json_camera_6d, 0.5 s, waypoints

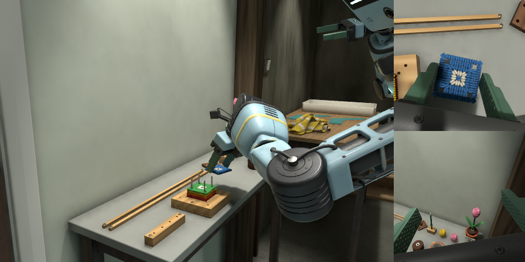R 466 -360 1147, -97 12 22, 13 -49 86, 110. L 64 101 915, -35 75 56, 75 -13 65, 57. Camera 362, 1 -98 -21
{"right": {"position": [0.466, -0.360, 1.147], "rotation": [-0.210, -0.863, -0.459, 0.135, -0.490, 0.861], "gripper": 0.110}, "left": {"position": [0.064, 0.101, 0.915], "rotation": [-0.562, -0.646, 0.516, 0.748, -0.131, 0.650], "gripper": 0.057}}

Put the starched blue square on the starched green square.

{"right": {"position": [0.466, -0.360, 1.147], "rotation": [-0.211, -0.863, -0.459, 0.135, -0.490, 0.861], "gripper": 0.110}, "left": {"position": [0.024, 0.077, 0.820], "rotation": [-0.706, -0.612, 0.358, 0.562, -0.175, 0.809], "gripper": 0.047}}
